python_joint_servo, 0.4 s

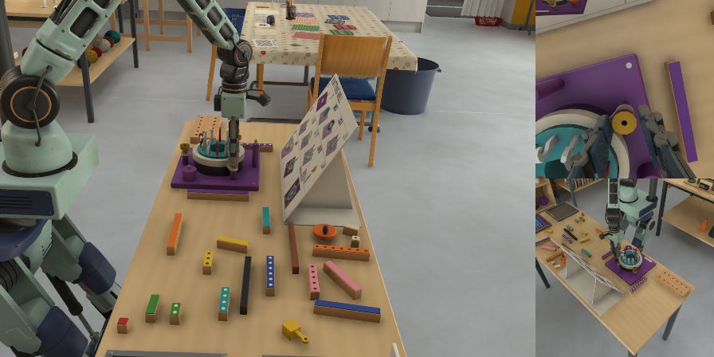R joints -26 34 12 105 -11 41 43, 426 278 91, 1 0 -100, 1 -100 0, 33. Torso joints 357. Base. Camera 497 -1003 686, 2 89 -46, 100 0 4
arm.servo_j([-0.449, 0.594, 0.212, 1.841, -0.188, 0.724, 0.759])
arm.gripper.move(0.033)
torso.move(0.357)
base.move(0.000, 0.000, 0.000)

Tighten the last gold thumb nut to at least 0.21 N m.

arm.servo_j([-0.295, 0.624, 0.411, 1.838, -0.356, 0.752, 0.053])
